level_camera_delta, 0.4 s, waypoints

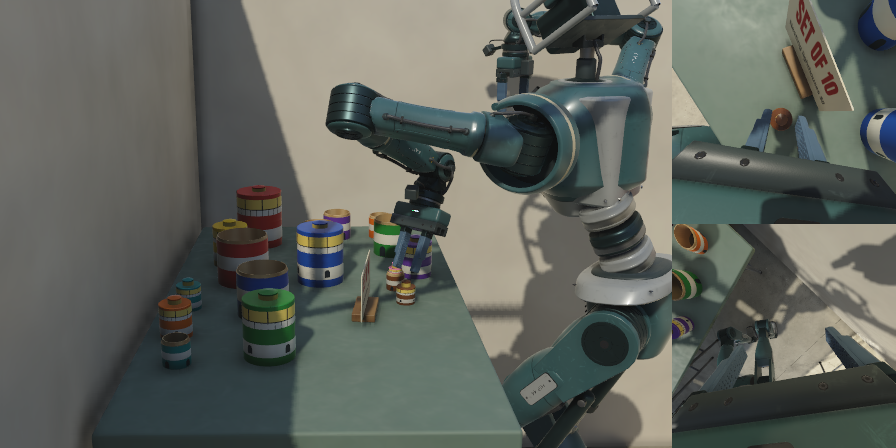R 445 267 2086, 0 100 0, 60 0 80, 110. L 141 521 1577, -30 90 -33, -74 0 67, 34. Base. Camera 602, 0 27 96, 100 0 0

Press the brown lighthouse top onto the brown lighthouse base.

R500500500 L501528499500500500500 B500500500
